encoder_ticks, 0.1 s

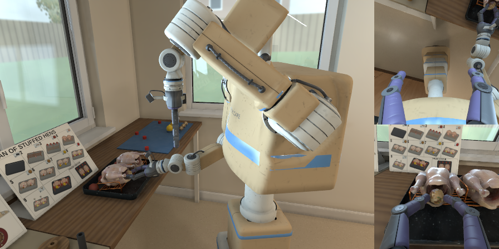R joints -2 7 -23 87 38 -15 99, 499 -316 77, 91 -28 -31, -29 -96 1, 26, tips 0 -21 146, 0 21 146. L joints 131 -12 -94 89 -77 40 -76, 283 -21 373, 0 0 -100, 0 -100 0, 126, tips 0 75 146, 0 -74 147. Torso joints 587. Base. Camera 286 735 659, -5 -95 -32, -100 6 -3
2027,2127,1781,3038,2479,1873,3175,26,0,-21,146,0,21,146,3536,1909,982,3057,1170,2498,1185,126,0,75,146,0,-74,147,587,0,0,2048

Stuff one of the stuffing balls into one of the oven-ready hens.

2045,2126,1788,3014,2466,1873,3185,11,0,-15,144,0,12,144,3536,1909,982,3057,1170,2498,1185,126,0,75,146,0,-74,147,587,0,0,2048
